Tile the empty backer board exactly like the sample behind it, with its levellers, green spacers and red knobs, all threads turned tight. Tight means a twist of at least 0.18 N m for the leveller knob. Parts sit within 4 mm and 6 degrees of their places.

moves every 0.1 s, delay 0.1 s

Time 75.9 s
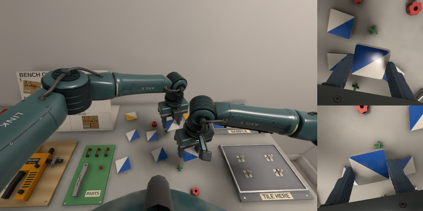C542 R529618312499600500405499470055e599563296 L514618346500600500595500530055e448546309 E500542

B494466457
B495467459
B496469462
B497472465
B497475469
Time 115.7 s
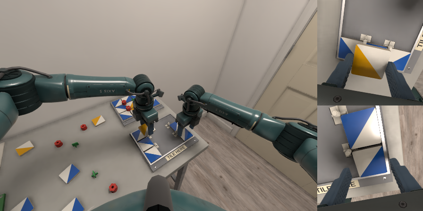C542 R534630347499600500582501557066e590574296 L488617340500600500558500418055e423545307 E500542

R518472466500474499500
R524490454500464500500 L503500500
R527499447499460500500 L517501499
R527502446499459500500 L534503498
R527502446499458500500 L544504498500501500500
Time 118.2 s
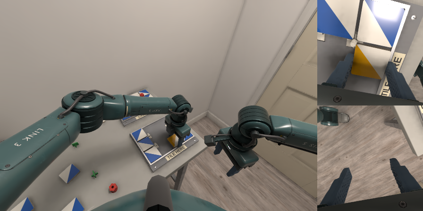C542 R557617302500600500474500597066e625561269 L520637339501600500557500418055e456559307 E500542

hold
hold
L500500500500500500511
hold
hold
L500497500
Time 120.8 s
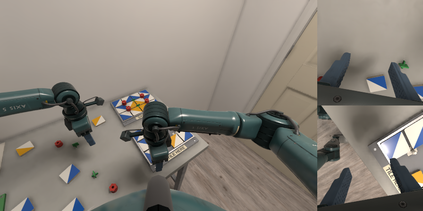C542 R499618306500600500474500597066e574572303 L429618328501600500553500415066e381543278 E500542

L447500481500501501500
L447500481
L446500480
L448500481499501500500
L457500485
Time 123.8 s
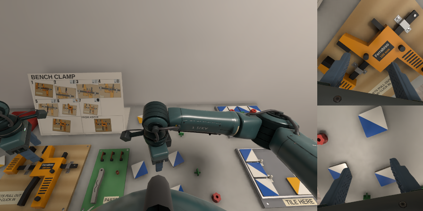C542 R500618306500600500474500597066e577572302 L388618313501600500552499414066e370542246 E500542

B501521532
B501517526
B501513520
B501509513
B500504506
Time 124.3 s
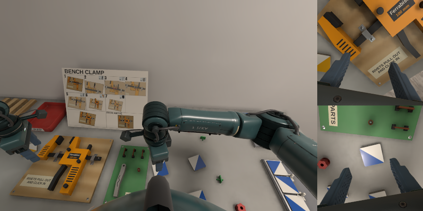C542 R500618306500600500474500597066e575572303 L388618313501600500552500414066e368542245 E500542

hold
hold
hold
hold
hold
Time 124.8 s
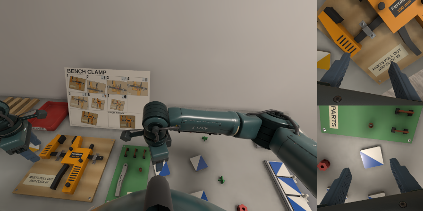C542 R499618306500600500474500597066e574572303 L388618313501600500552500414066e368542244 E500542

hold
R509514502 L483501510
R516529504 L465503520
R513539504 L456504525
R507543503 L452505527500500501500
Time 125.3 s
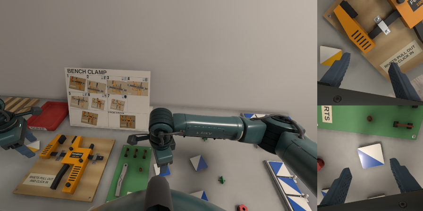C542 R504626307500600500474500597066e578574301 L378619319501600500552499414066e368543247 E500542

R503538501 L451507527
R501528500 L455511526
R500517500 L471519517
R500509500 L487525507
L495519502
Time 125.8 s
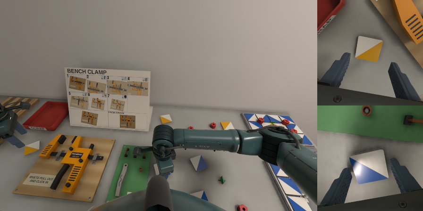C542 R505643307500600500474501597066e579580297 L357626331500600500552499414066e372546261 E500542

L499510500
L500504500
hold
hold
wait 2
R501501500501500500500 L500500500
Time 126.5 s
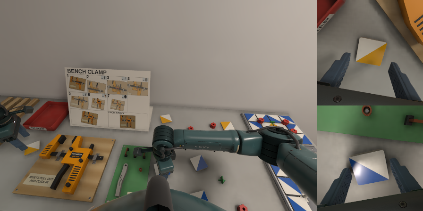C542 R505643307500600500474500597066e579581297 L356630331500600500552500414066e374548264 E500542

hold
hold
hold
R500500500499500500460 L501513499500499499500
R500500500499500500460 L501526499500498499500
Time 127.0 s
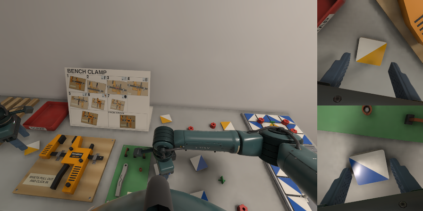C542 R505643307500600500474500597066e579581297 L356631331500600500552500415066e373548264 E500542

R499500500500500500460 L501526500500498500500
R499500500500500500460 L500518500
R500500500500500500490 L500510500
R500497500500500500490 L500505500
R500481500500500500490 L500502500
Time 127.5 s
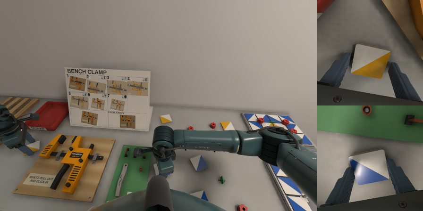C542 R505643307500600500474500597055e579581297 L356641331500600500554500416066e376553267 E500542

R500464500
R500453502500499500500
R497451505
R486463518500497500500
R475477532500494500500
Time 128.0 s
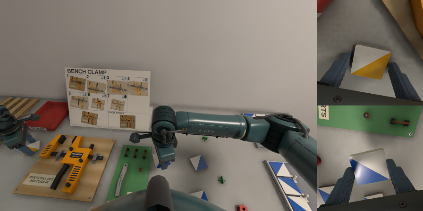C542 R504622310499600500473500596055e579573301 L356641331500600500554500416066e376553267 E500542

R470490539500493499500
R469497541500493500500
R474500534500494501500
R482500524501495501500
R490501513
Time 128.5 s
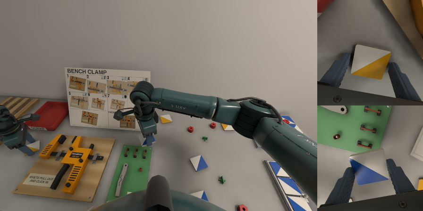C542 R489618329500600499461501592055e562565307 L356642331500600500554500416066e376553267 E500542

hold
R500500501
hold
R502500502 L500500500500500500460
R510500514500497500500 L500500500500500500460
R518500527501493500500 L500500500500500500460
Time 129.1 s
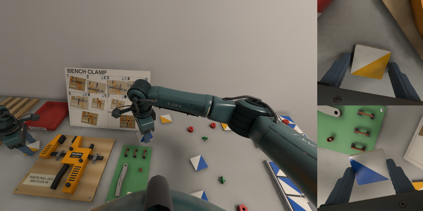C542 R488618331500600500460500592055e559565307 L356641331500600500554500416061e376553267 E500542

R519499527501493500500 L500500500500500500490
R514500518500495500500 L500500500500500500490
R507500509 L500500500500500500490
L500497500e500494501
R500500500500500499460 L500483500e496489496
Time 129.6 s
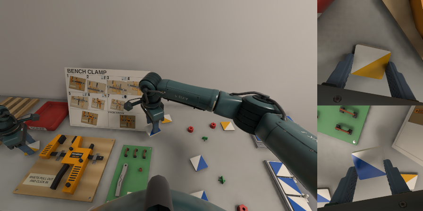C542 R495618342500600500451500587045e562562308 L356641331500600500554500416055e376553267 E500542

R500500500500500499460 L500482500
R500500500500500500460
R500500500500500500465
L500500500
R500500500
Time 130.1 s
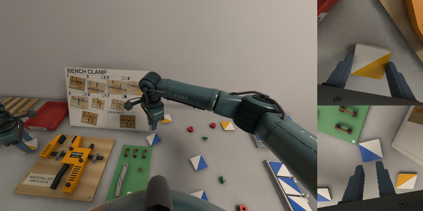C542 R495618342500600500451500587017e562562308 L356636331500600500554500416055e375550266 E500542

hold
hold
R501516501500500500540
R501532502500500501540
R501541502500500501540
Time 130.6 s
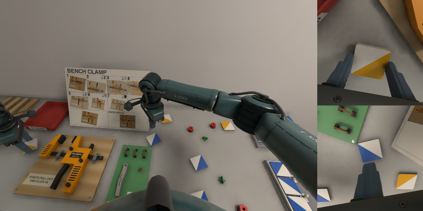C542 R496620343501600500451500587000e562563308 L356636331500600500554500416055e375550266 E500542

R501542501500500500540
R500536500500500500540
R500528500500499500540
R500517500500500500532
R500509500
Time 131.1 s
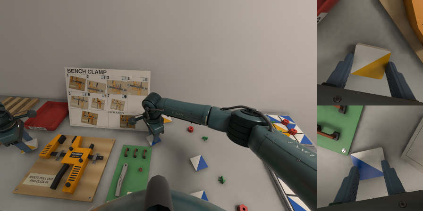C542 R496641343500600499451501587043e559572305 L356636331500600500554500416055e375550266 E500542

R500503500
hold
R500502500500500500500
hold
hold
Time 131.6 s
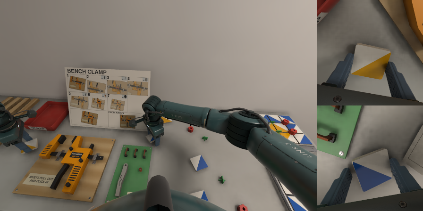C542 R496643343500600500451500587066e558573304 L356636331500600500554500416055e375550266 E500542

hold
R501481499
R501462499
R500460500
R500472499
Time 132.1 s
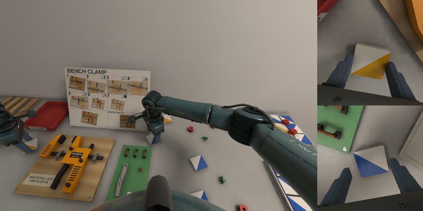C542 R496634343500600500451500587066e560569306 L356636331500600500554500416055e375550265 E500542

R500482500
R500491500
hold
hold
hold
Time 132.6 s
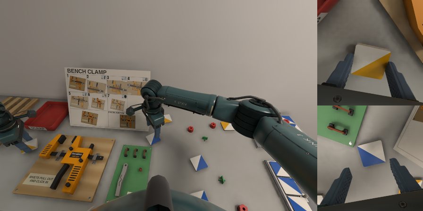C542 R496625343500600500451500587066e562565307 L356636331500600500554500416055e375550266 E500542

R500502501500486500500
R500503501500471500500
R500504502501463500500
R500505501501461500500
R499506501500459500500
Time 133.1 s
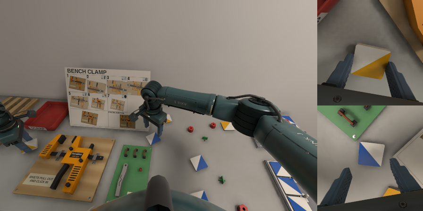C542 R496627344500600500419500558066e561564307 L356636331500600500554500416055e375550266 E500542

R499507501500458499500
R500508501500458500500
R500510501500459500500
R500513500500459500500e497506498
R500517500500460500500
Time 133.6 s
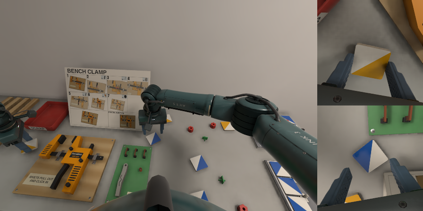C542 R496632344500600500402500483066e560563308 L356636331500600500554500416055e375550266 E500542

R500522500500473500500
R500525500500486500500
R500519500
R500510500
R500504500501500500500
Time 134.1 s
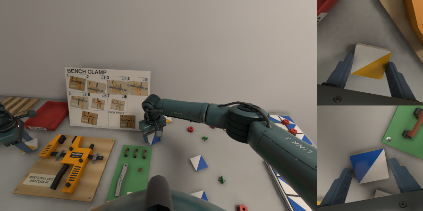C542 R496642344500600500414500449066e557568306 L356637331500600500554500416055e375550265 E500542

hold
hold
hold
R500500500500500500460 L500479500
R500500500499500500460 L502460500
R500499500500500501460 L514456496
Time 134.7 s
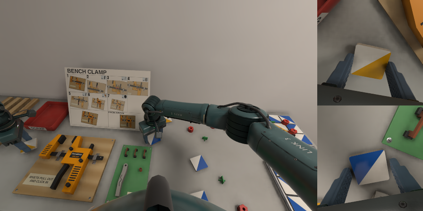C542 R496643344500600500414500449063e557569306 L356633331500600500554500416055e374549264 E500542

R500499500500500501460 L530463492500501500500
R500500500500500500490 L543478488500502500500
R500497500500500500490 L552493485500503500500
R500485500500500500490 L556500484500503500500
R501470500 L557500484499502499500
